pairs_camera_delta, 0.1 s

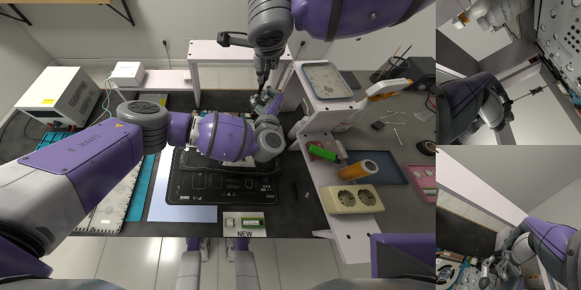R 133 -198 436, 17 48 86, 34 -85 41, 1, tips 17 41 122, 23 52 124, 6 61 125, -10 43 56. L 134 -179 497, -43 -75 50, -89 44 -12, 0, tips 17 -38 105, 19 -56 109, 7 -44 63, -10 -43 56. Base. Head 0 63. Camera 502, 0 -46 -89

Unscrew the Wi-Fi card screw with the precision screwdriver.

R: position x=+0 y=+0 z=+1 rotation rx=-0.2 ry=-0.2 rz=-0.2 grip=+3 thumb thumb_x=-1 thumb_y=-2 thumb_z=+0 index index_x=+0 index_y=+2 index_z=+0 middle middle_x=+0 middle_y=+1 middle_z=+0 ring ring_x=+0 ring_y=+0 ring_z=+0 | L: position x=+0 y=+0 z=+2 rotation rx=-0.1 ry=-0.1 rz=+0.1 thumb thumb_x=+4 thumb_y=-24 thumb_z=-18 index index_x=+7 index_y=+27 index_z=-23 middle middle_x=+0 middle_y=+0 middle_z=+0 ring ring_x=+0 ring_y=+1 ring_z=+0 | base forward=+0 left=+0 turn_left=+0.0 | head pan=+0.0 tilt=-0.1
